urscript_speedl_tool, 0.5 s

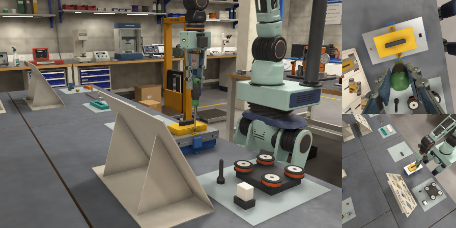R 85 178 1102, 0 100 0, 85 0 53, 31. Base. Camera 442, 0 26 97, 100 0 0

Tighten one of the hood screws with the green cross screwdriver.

speedl(in_tool([-0.004, 0.008, 0.000, 0.00, -0.01, 1.57]), a=5)
rq_move(255)
set_base([0.000, 0.000, 0.000])
